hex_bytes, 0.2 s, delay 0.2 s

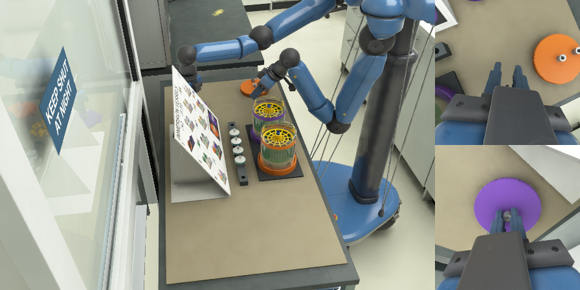R -154 989 1443, 0 100 0, -62 0 -78, 15. L 105 951 1443, -53 81 23, 46 5 89, 25. Base. Camera 1026, -3 64 77, 100 5 0

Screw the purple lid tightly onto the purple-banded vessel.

7C676C75475978C742FFF800800800800800800BCD800800800
